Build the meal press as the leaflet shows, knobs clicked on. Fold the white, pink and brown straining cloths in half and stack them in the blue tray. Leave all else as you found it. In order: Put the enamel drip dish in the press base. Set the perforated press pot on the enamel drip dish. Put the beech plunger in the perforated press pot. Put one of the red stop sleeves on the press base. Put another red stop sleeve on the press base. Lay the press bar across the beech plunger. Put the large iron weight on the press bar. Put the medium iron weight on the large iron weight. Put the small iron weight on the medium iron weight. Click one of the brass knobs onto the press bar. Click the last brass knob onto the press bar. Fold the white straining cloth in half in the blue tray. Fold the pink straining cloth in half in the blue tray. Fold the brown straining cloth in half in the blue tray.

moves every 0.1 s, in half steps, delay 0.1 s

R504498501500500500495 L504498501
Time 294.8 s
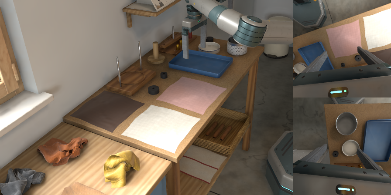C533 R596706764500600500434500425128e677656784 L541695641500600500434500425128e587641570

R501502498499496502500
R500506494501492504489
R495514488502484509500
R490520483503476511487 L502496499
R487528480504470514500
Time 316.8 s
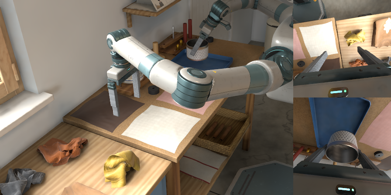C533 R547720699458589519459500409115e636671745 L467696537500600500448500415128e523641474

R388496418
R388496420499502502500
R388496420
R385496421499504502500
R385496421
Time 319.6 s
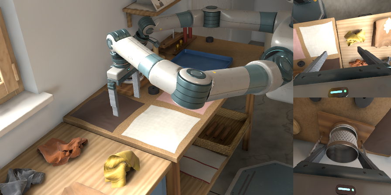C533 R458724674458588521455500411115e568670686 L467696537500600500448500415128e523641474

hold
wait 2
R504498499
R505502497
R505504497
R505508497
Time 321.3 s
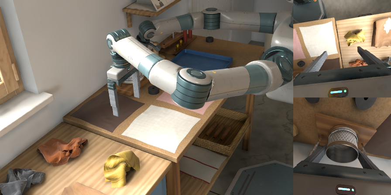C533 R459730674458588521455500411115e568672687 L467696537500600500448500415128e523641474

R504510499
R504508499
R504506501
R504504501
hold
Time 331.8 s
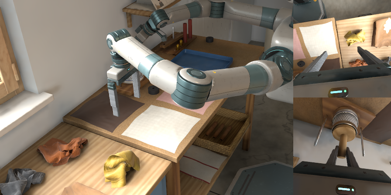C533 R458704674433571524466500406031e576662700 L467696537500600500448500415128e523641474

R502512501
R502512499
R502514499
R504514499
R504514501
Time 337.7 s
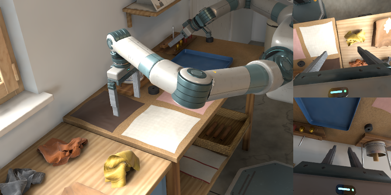C533 R519713713435567537450500413049e628667742 L467696537500600500448500415128e523641474

R584510615503512503500
R584510615503510503500
R584510615501510504500
R584510615501510504500
R584510615501512504500
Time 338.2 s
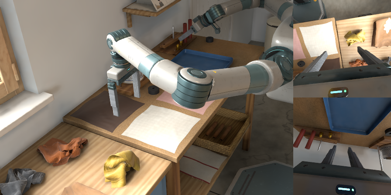C533 R535716736437565543444501417049e652670748 L467696537500600500448500415128e523641474

R584510615503512503500
R579510618503512503500
R569512622503510503500e588502496
R545516625503508503500e557498496
R516520627501508502500e528502498
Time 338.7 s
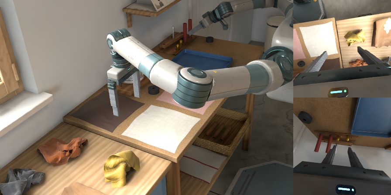C533 R550718758439563548438500421049e674673749 L467695537500600500448500415128e523641474

R479520619
R451520607
R438518586
R438514570
R449510554
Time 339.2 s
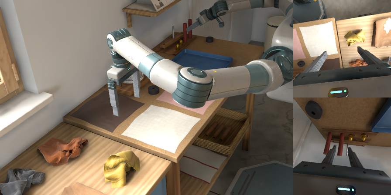C533 R547722781440562550436500423049e673673749 L467696537500600500448500415128e523641474

R462506539
R476504524
hold
hold
R500498500
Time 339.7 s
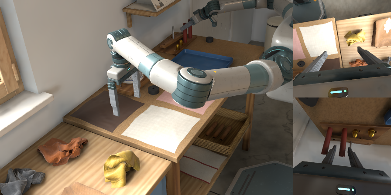C533 R540724789440562550436500423049e665674749 L467695537500600500448500415128e523641474

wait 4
R501498498
hold
hold
R502500499500500500491
hold
hold
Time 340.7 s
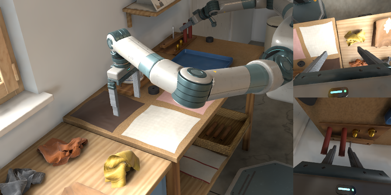C533 R539724789440562551436500423047e665674749 L467695537500600500448500415128e523641474

R502498499502500501491
hold
R502498499500500500491
hold
R502498501500500500491
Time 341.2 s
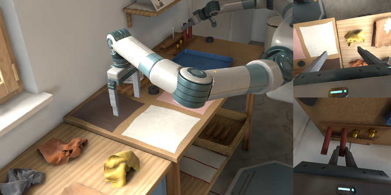C533 R539724789440562551436500423023e665675749 L467695537500600500448500415128e523641474

hold
hold
R501498498
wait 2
R502488499
R502478499
R502460499
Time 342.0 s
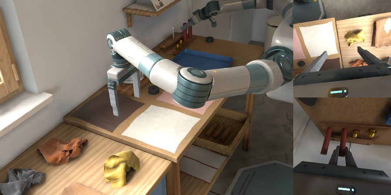C533 R539724789440562551436500423023e665675749 L467695537500600500448500415128e523641474

R502450499
R501444498
R502448501
R502456501
R502466501
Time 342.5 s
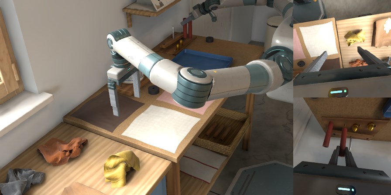C533 R539715789440562551436500423023e665672749 L467695537500600500448500415128e523641474

R502478499
hold
hold
hold
hold
R506490485
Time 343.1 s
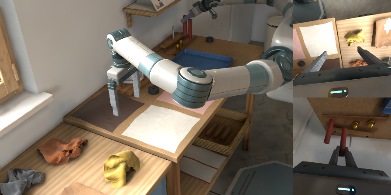C533 R539712789440562551436500423023e665670749 L467695537500600500448500415128e523641474

R511484468e506490500
R521472441e513482499
R527464418
R533454399
R533450385
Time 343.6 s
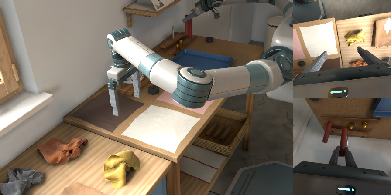C533 R542708780440561551436500424023e667668749 L467696537500600500448500415128e523641474

R525446376
R514446371500498500500
R496446368500496500500
R479450369498494499500
R462452371498492499500
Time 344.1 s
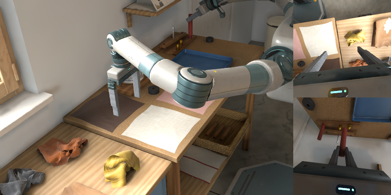C533 R545698756439561550436500423023e667664749 L467695537500600500448500415128e523641474

R451454372498490499500e405464490
R445456372500490500500e396462485
R443454373500490500500e391458479
R444456374500490500500e391462475
R444454374500490500500e388460468
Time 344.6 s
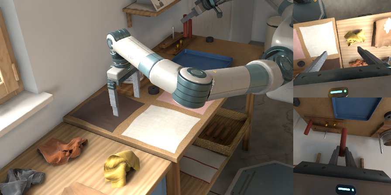C533 R534689731436562546441500419023e650658747 L467696537500600500448500415128e523641474

R444456376500492500500e386458461
R444454376500492500500
R442456375500490500500
R443456373499490502500
R442456375499490502500
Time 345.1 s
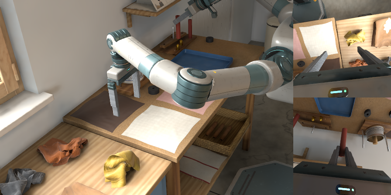C533 R523681707434562543446500416023e628649740 L467696537500600500448500415128e523641474

R440458377499490502500
R434460381500490500500
R427464384500490500500
R419468390500490500500
R412472394499492502500
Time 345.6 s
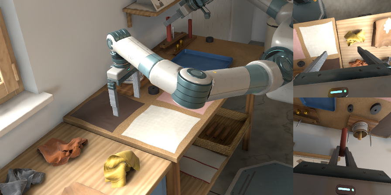C533 R509674683432562538451500413023e608642727 L467696537500600500448500415128e523641474

R404476400499492502500
R396480406499492502500
R390484412501490502500
R386488418501490502500
R383492421501490502500
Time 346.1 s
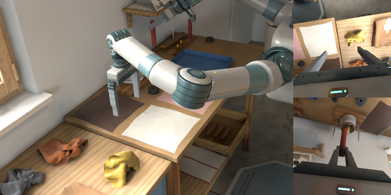C533 R489670664430562535456500410023e590638710 L467696537500600500448500415128e523641474

R382494425499492502500
R378496432499492502500
R375496443499492502500
R374498466
R378500490
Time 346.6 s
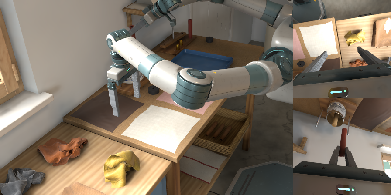C533 R464669651428563531461500408023e575639690 L467696537500600500448500415128e523641474

R392504513
R410508524501498504500
R439518524
R466524517
R487520511
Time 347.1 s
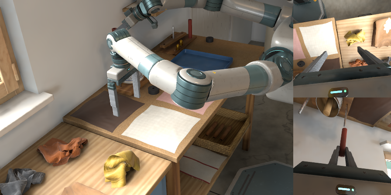C533 R445671652427562530462500407023e568643675 L467696537500600500448500415128e523641474

R498512508
R501504504500500500500
hold
R504498501
hold
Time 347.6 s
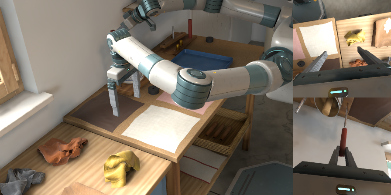C533 R444674653427561530462500407023e567645675 L467696537500600500448500415128e523641474

hold
hold
R506496502
R505496504
hold
R505496504
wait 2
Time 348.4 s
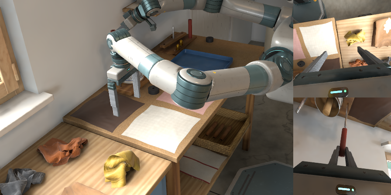C533 R444674653427562530462500407023e567645675 L467696537500600500448500415128e523641474

hold
R504500499
R507504498
R509508496
R509510498
R506512500
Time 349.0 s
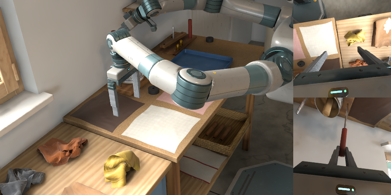C533 R445675653427561530462500407023e567645676 L467696537500600500448500415128e523641474

R504514499
R502514499
R504514499
R504512501
R504512501
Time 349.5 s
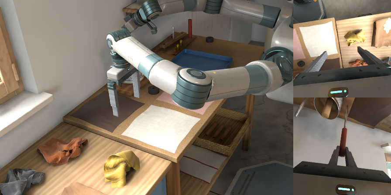C533 R445678653427561530462500407023e567647676 L467696537500600500448500415128e523641474

R504512501
R504514501
R504514501
R504514501
R504514501
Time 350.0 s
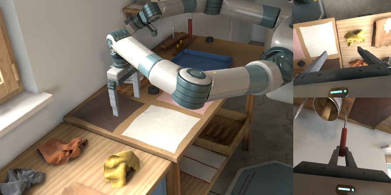C533 R445681653427561530462500407023e567648677 L467696537500600500448500415128e523641474

R504514501
R504512501
hold
hold
hold
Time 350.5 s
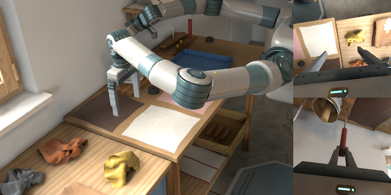C533 R445683653427561530462500407023e567650678 L467696537500600500448500415128e523641474

hold
R504498501
R502504501
R502508501
R502512501
R502512499
R504512499
R504514499
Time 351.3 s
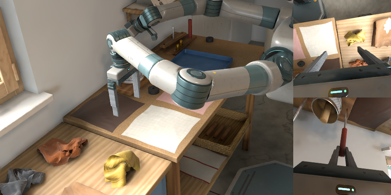C533 R445685653427562530462500407023e567651678 L467696537500600500448500415128e523641474

R504514501
R504514501
R504514501
R504514501
R504514501
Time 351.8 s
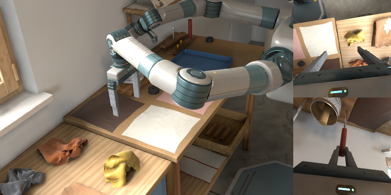C533 R445689653427561530462500407023e567652678 L467696537500600500448500415128e523641474

R504512501
R504512501
R504512501
R504514501
R504514501e495520496
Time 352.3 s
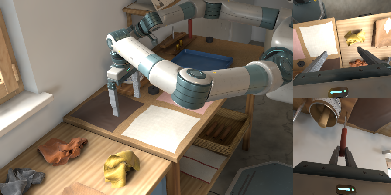C533 R445692653427561530462500407023e566654679 L467696537500600500448500415128e523641474

R504514501
R504514501
R504514501
R502512501
R502512501
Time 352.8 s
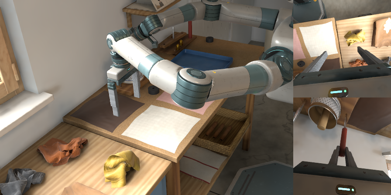C533 R445695653427562530462500407023e566657679 L467696537500600500448500415128e523641474

R504512501
R504514501
R504514501
R504514501
R504514501
